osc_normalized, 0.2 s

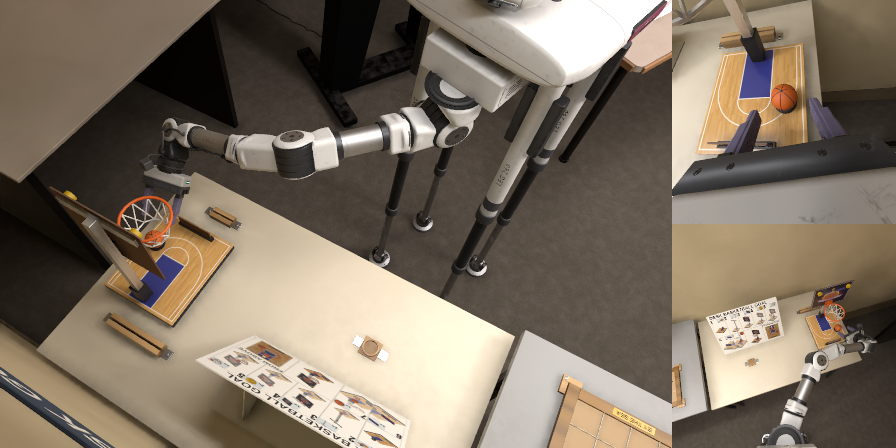R 832 -409 89, 70 34 -63, 44 -90 1, 68. Base. Camera 996 384 1220, -37 -35 -86, -72 70 2

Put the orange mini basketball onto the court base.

[-0.149, -0.071, 0.153, 0.000, 0.000, 0.000, -0.24, 0.000, 0.000, 0.000]
